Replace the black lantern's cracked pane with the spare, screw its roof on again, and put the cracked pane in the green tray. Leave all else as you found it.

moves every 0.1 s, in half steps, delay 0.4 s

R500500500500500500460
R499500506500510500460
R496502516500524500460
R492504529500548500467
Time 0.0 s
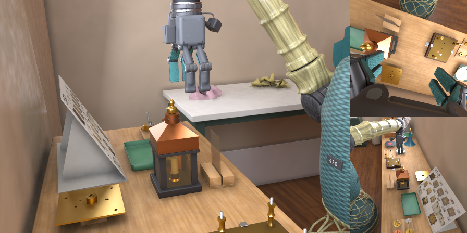C515 R506530437500600500524500403112e557458546

R489504543500574500500e545474508
R488504547500592500500e554470503
R488506545500598500500e562468490
R489506541502598500500e565468480
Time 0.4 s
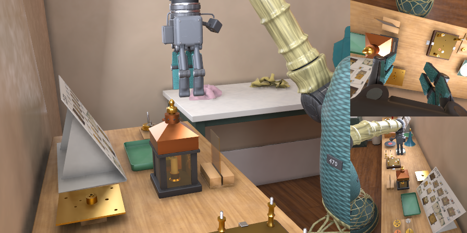C515 R505531440500600500511500401065e558457546

R489504541502600500500e566468472
R489504541500600500500e567470466
R491506541500598500500e566474460
R489506541502598500500e562478453
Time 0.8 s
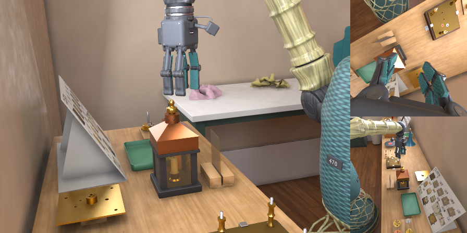C515 R502532450500600500444500417063e570451546

R489504541502600500500e559482449
R489506543502598500500e555486446
R488506547502594500500e538492469
R489504543500578500500e514496502
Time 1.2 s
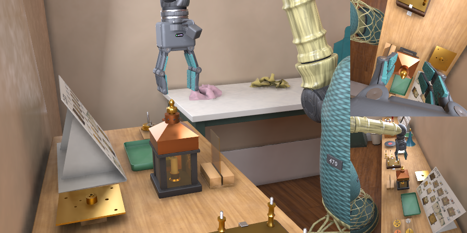C515 R500533459500600500402500479063e584444539

R490504533500552500500e500500518
R494502519502528500500e496500516
hold
R500500500
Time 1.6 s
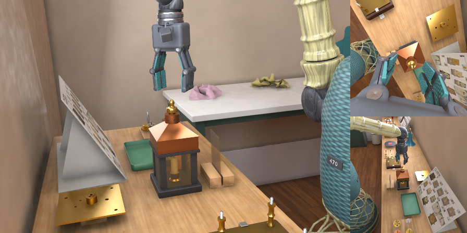C515 R498534469500600500414500551063e595441530

R500500500500500500500
R500500500500500500482
R500510500
R500528500
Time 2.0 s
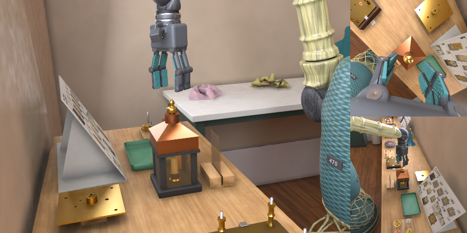C515 R496535473500600500425500566063e595441533

R498548500
R498562500e478506495
R500556500e480506497
R500540500e486504496
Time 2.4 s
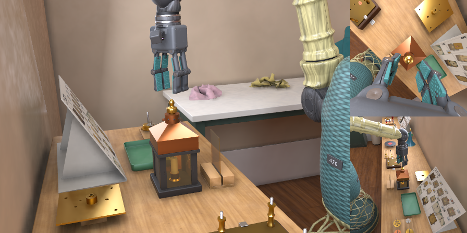C515 R496536473500600500425500566045e594441532

R502522500
hold
hold
hold
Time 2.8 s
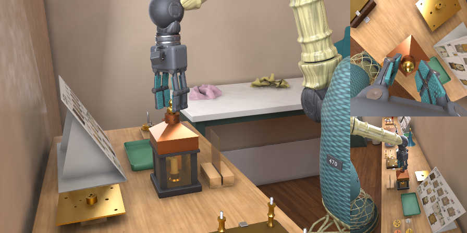C515 R496548473500600500425500566045e590442531

hold
R500500498500500500460
R500500498500500500460
R500498500500500500460
R500498500500500500475
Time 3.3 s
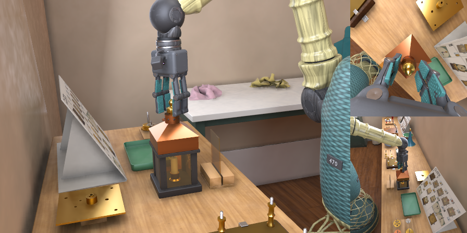C515 R496550473500600500425500566046e590443530

hold
hold
hold
R500498500500492502500
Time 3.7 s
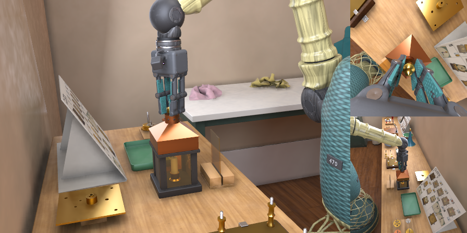C515 R496550473500600500425500566024e590443530

R500498500500452502500
R500498500500410502500e451516583
R500498500498392500500
R500498500498390500500e435530597
R500496500498390500500
R500496500498390500500e435544586
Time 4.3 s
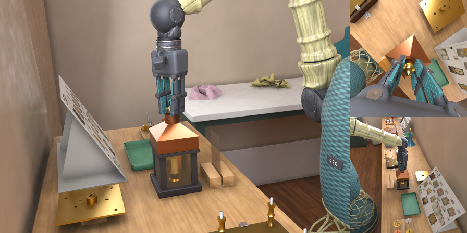C515 R496550473500600500420500560024e588443534

R500496500498390500500
R500496500498390498500e436552575
R500496500498390500500
R500496500498390500500e440554559
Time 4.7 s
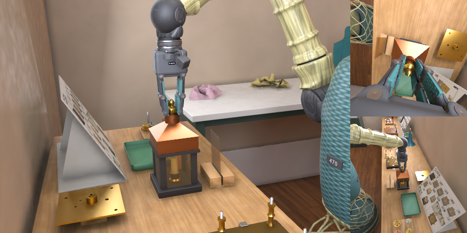C515 R496551473500600501404500473024e574449553

R500494500500390500500
R500494500498390500500e446556548
R500494500498390500500
R500494500500390500500e451556536
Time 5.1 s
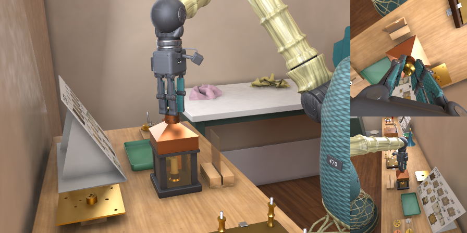C515 R496551473500600500457500410024e561460569

R500494500500388500500
R500494502500390500500e458552527
R500494502500390500500
R500494502500390500500e465548518
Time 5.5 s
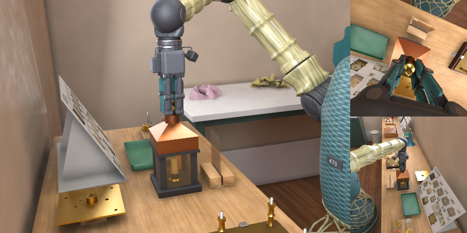C515 R496551473500600500539500408024e549471579

R500494502500392500500
R500494502500392500500e468544512
R500494500500394500500
R500492502500396500500e473540509
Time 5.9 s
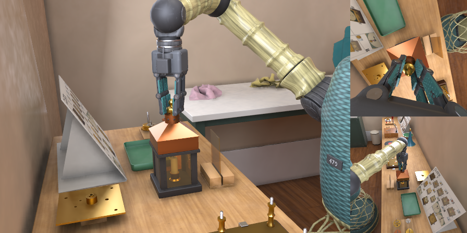C515 R496551473500600500595500469024e540483585

R500492502500394500500e473540507
R500492502500394502500e475538505
R500492500500396502500e477536503
R500492500500396502500e480534501
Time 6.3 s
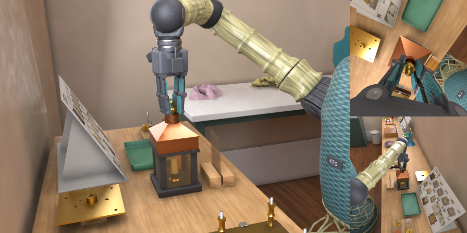C515 R496551473500600500587500549024e533493588

R500492500500394502500e480534501
R500492500500394502500e482530500
R500492500500394502500e482530500
R500492500500394502500e482532500
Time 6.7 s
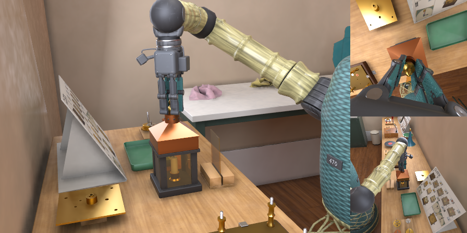C515 R496551473500600500524500597024e527502589

R500492502500416502500e488524498
R500492502500456500500
hold
hold
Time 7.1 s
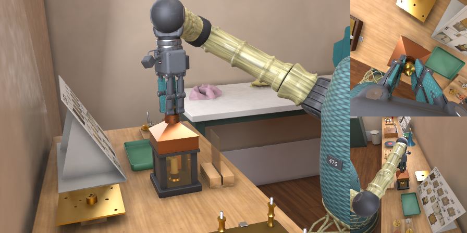C515 R496551473500600500446500584024e522510589

R500492500500502500514
hold
R500492500
R502498496502500500500
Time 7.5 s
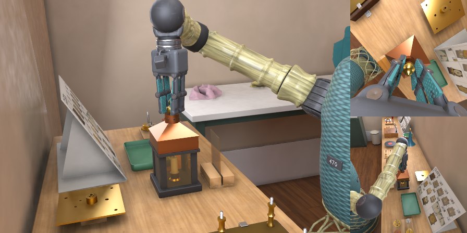C515 R496551473500600500418501557024e521514589

R502502496502504500500
R502502498500540500500
R502500500500582500500e514474502
R502498498500602500500
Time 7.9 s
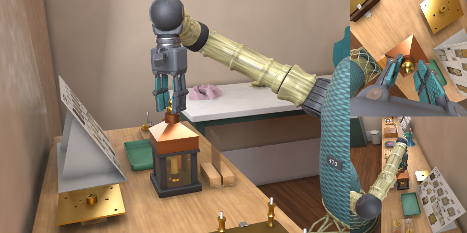C515 R496550473500600499418501558038e521513590

R500500498500606500500e520466501
R500500498500606500500
R500498500498606500500e520466499
R502498498498606500500
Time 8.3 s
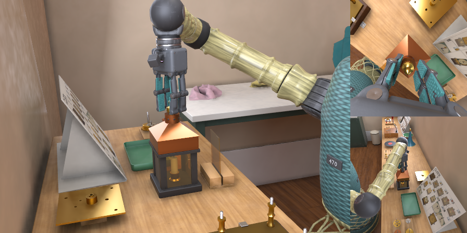C515 R496550473500600500440500580038e522510589

R502500498500604500500e523464497
R502498498500604498500
R500498498500606500500e525462493
R500498500500606500500
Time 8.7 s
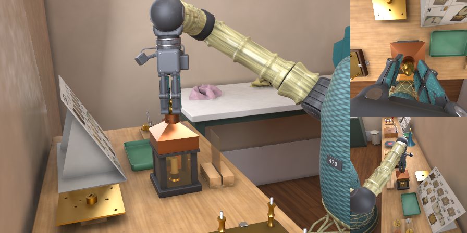C515 R496550473500600500517500598038e527502589

R500500500500604500500e527460491
R500498498500606500500
R500498498500608500500e532456486
R502498498500608500500
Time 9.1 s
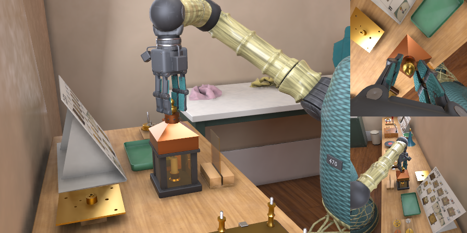C515 R496550473500600500577500563038e532494588

R502500500500610500500e537454480
R502500500500610500500
R500500498500610500500e542450473
R500498498500610500500
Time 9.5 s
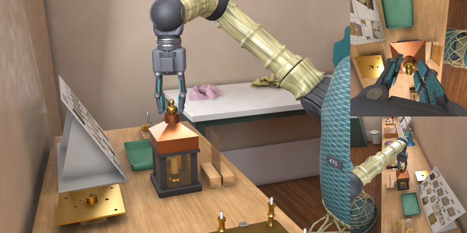C515 R496550473500600500599500487038e539484585

R500500498500610500500e547450466
R502500498500610500500
R500500500500612500500e552448456
R500498498500612500500
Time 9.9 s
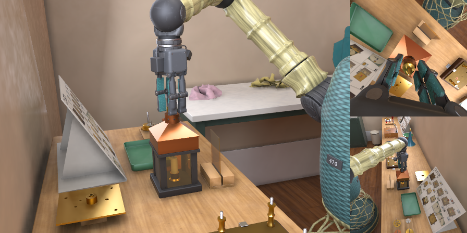C515 R496550473500600500547500412038e548473580

R500500498500610500500e558450443
R502500498500610500500
R502500500500608500500e561454431
R500498500500610500500
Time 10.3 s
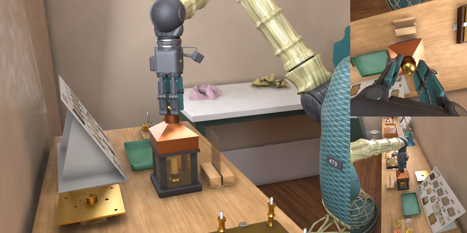C515 R496550473500600500474500403038e559462571

R500500500500610500500e561464419
R500500498502610500500
R500500500502610500500e560476407
R500498498500592500500
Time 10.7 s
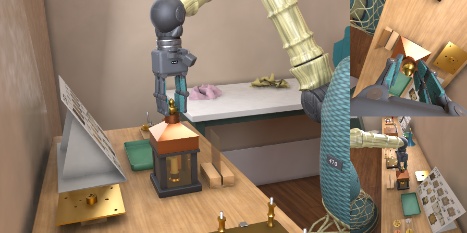C515 R496550473500600500406500466038e572451557

R500500500500550500500
hold
hold
hold
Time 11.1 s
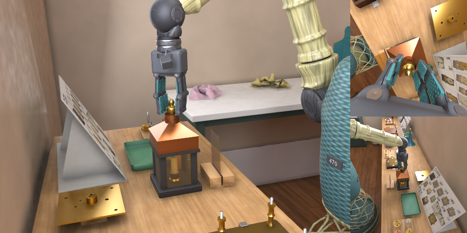C515 R496550473500600500408500538038e586444537

R502500500500498500462
hold
hold
hold
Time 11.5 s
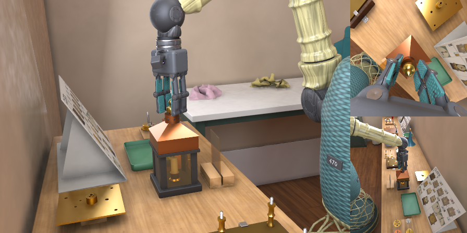C515 R496550473500600500425500566038e589443531

R501498496500482500500
R501498496500440500500e465510556
R500498498500404500500
R500498498498390500500e437528597
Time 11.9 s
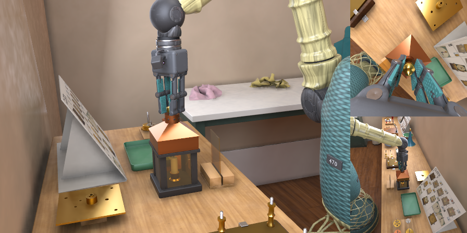C515 R496550473500600500425500566024e589443531

R502498498498388500500
R500498498498388500500e432540592
R501498496498388500500
R500498498498388498500e431552580
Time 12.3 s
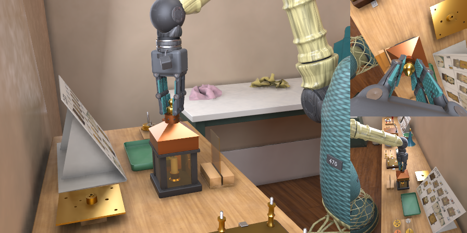C515 R496550473500600501405500530024e583445541

R500498498498388498500
R500498498498388498500e437556565
R500498498498388498500
R500498498498388498500e441558551
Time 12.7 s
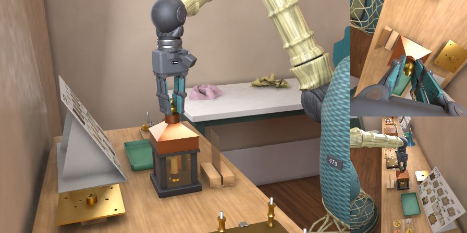C515 R496550473499600501409500458024e570453560

R500498498498388500500e442560545
R500498498498390500500
R500498498500388500500e452556532
R500498498500388500500
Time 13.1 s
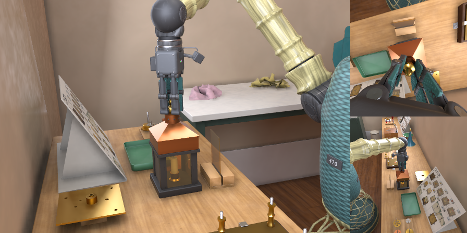C515 R496551473500600501483501401024e557464573

R500498498500390500500e459554523
R500498498500390500500
R500498498500390500500e464548518
R500498498500392500500
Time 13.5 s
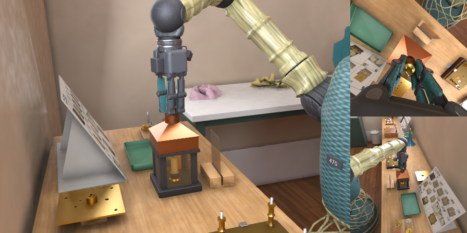C515 R496551473500600500555501416024e545476582

R500498498500396500500e468544512
R500498498500396500500
R500498500500394500500e473542509
R500498500500394500500
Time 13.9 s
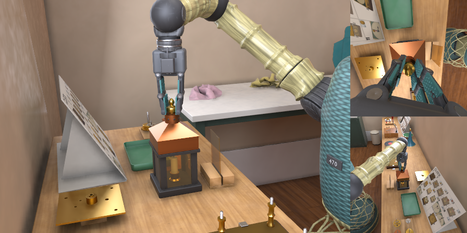C515 R496551473500600500600500497024e537487586

R500498500500396500500e475540505
R500498500500394500500
R500498500500394500500e479536503
R500498500500394500500
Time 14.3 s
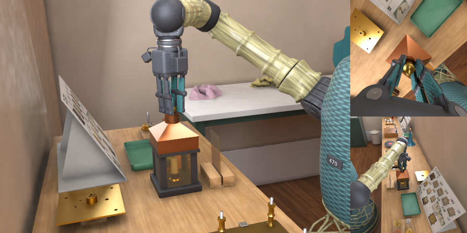C515 R496551473500600500571500570024e530497588

R500498500500396502500e480536501
R500498500500396502500
R500500500500396500500e482532500
R500500500500426500500
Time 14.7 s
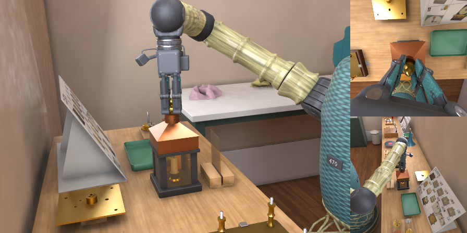C515 R496551473500600500498500600024e525505589

R500500500500470500500
hold
hold
R500500500500502500514
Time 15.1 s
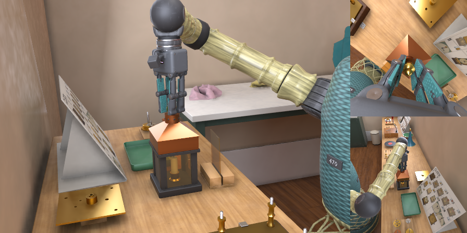C515 R496551473500600500426500568024e521512589

hold
hold
hold
R502498500500512500500
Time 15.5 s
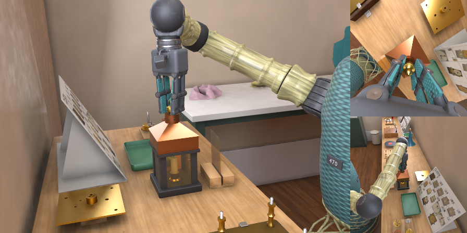C515 R496551473500600500418500557024e520513589

R502498500500554500500e508486501
R500498498500590500500
R500500498500602500500e518468500
R502498498500604500500
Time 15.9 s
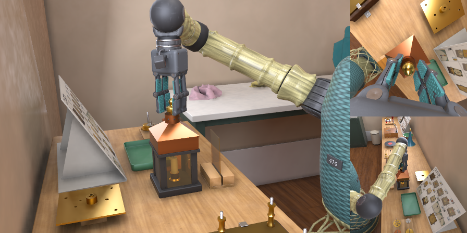C515 R496551473500600500418500558038e520513589

R500498500500606500500e520466501
R500498500500606500500
R502500498500604500500e522466499
R502498498500604500500
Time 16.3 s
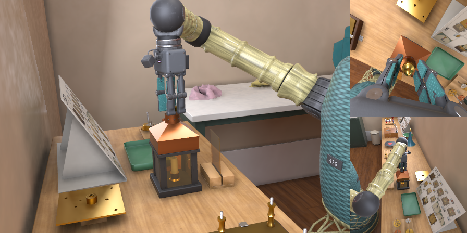C515 R496551473500600500463500593038e523508589

R500498498500604500500e523464495
R500498498500606500500
R500500500500606500500e527460493
R500498500500604500500
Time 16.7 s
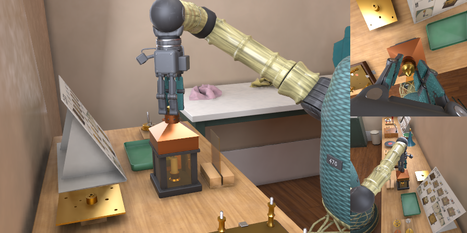C515 R496551473500600500542500591038e528500589

R502498498500606500500e530458490
R502498498500608500500
R500500498500610500500e534454484
R500498500500610500500
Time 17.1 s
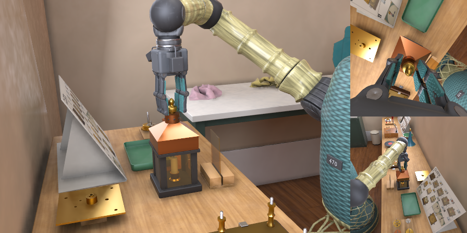C515 R496550473500600500595500532038e534492587

R500498500500610500500e541452479
R502498498500610500500
R500500498500610500500e544450469
R500498498500610500500
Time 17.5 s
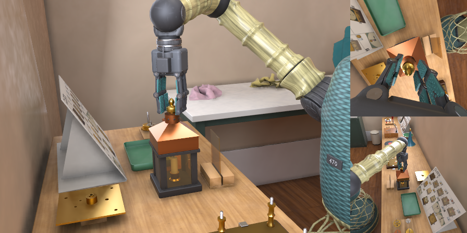C515 R496550473500600500587500451038e541481584

R500500500500610500500e549448460
R502498498500610500500
R502500498500610500500e555448448
R500498498500610500500
